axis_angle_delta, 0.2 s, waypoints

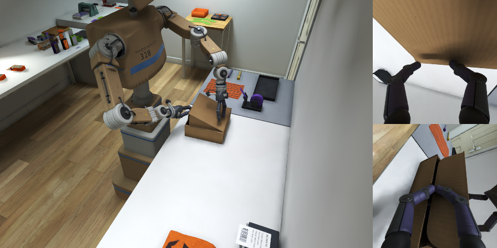R 330 -30 99, 38 82 -42, 55 17 82, 0, tips 0 -7 145, 0 6 146. L 519 -36 120, 20 -34 -92, 8 94 -33, 60, tips 0 38 146, 0 -38 147. Base. Camera 734 -1075 947, -29 71 -64, 93 38 0

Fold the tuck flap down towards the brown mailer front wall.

right position: 0.1 0.0 -0.4; rotation: -0.22 0.92 -0.32 0.2; gripper: 0.0; thumb: 0.0 0.2 -0.1; index: 0.0 -0.2 0.0
left position: -0.2 -0.1 -0.4; rotation: -0.74 0.63 0.23 0.7; gripper: 6.4; thumb: 0.0 0.4 0.0; index: 0.0 0.0 0.0
base: 0.0 0.0 0.0
